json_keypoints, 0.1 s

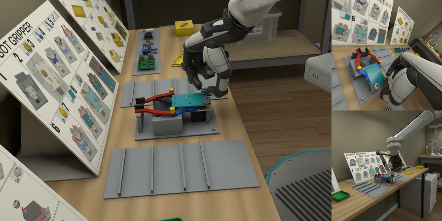R 580 12 862, 1 -3 -100, 22 -98 3, 11, tips 24 44 155, 25 90 157, 9 62 105, -14 57 93, -30 56 84. Camera 914 695 1255, -28 -82 -50, -93 36 -9
{"arm": {"points": [578.9, 15.5, 981.8, 576.3, 27.4, 861.4, 582.9, -2.4, 862.2], "thumb": [24.2, 44.1, 154.6], "index": [24.6, 89.8, 156.9], "middle": [8.9, 62.0, 104.7], "ring": [-13.8, 57.3, 92.5], "little": [-30.3, 55.8, 84.2]}}

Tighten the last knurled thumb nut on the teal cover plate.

{"arm": {"points": [578.8, 15.1, 982.9, 575.1, 25.5, 862.6, 584.4, -1.4, 863.3], "thumb": [24.2, 45.1, 154.6], "index": [24.6, 88.8, 156.9], "middle": [8.9, 62.0, 105.7], "ring": [-13.8, 56.7, 93.1], "little": [-29.6, 55.8, 83.7]}}
